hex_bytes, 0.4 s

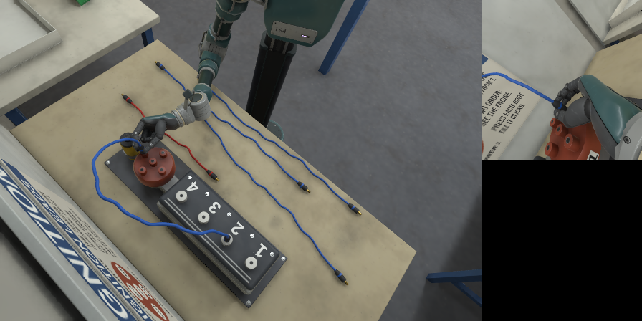R -201 773 385, -28 9 -95, -96 0 29, 11, tips 15 34 124, 23 60 125, 6 60 125, -9 40 59, -21 40 53. Base. Camera 930, 11 90 42, 99 -12 0

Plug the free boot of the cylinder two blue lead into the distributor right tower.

7A57FD8017FB7E07D3FFF80384C7CF8007CE7E27FF7CC7DF7F48097FB7FC80C7EA800800800
